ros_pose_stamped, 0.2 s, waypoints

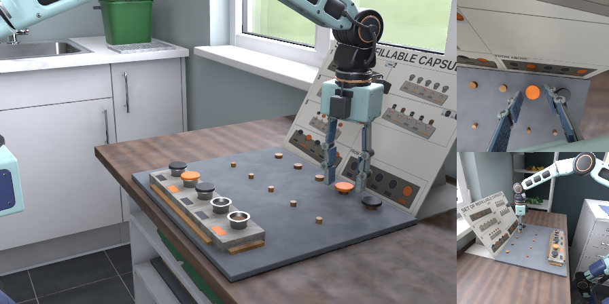R 664 -177 46, 0 0 -100, 26 -97 0, 53. Camera -34 -797 424, 53 77 -34, 82 -57 0
pose: {position: {x: 0.6644, y: -0.1768, z: 0.0459}, orientation: {x: -0.992, y: -0.129, z: 0.000, w: 0.000}}
gripper: {position: 0.0525}

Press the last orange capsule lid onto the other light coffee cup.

pose: {position: {x: 0.6641, y: -0.1768, z: 0.0455}, orientation: {x: -0.992, y: -0.129, z: 0.000, w: 0.000}}
